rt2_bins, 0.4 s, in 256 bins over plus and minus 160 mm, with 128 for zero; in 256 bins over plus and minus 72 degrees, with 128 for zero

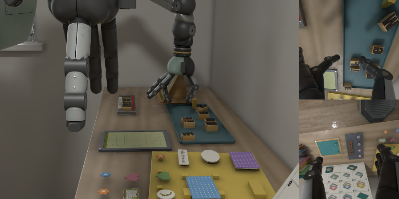R 366 -482 291, 0 0 -100, 0 100 0, 126, tips 0 -75 145, 23 74 147, 0 74 147, -23 74 147. L 550 287 82, -4 1 -100, 100 2 -4, 46, tips 0 33 145, 23 -103 129, 0 -31 147, -23 -101 131. Base. Camera 434 -887 398, 1 96 -26, 100 -1 1

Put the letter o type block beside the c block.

0 128 128 128 128 128 128 0 128 128 128 128 128 128 128 128 128 128 128 128 182 92 127 128 129 127 162 128 128 128 128 128 128 128 128 128 128 128 128 128 128 128
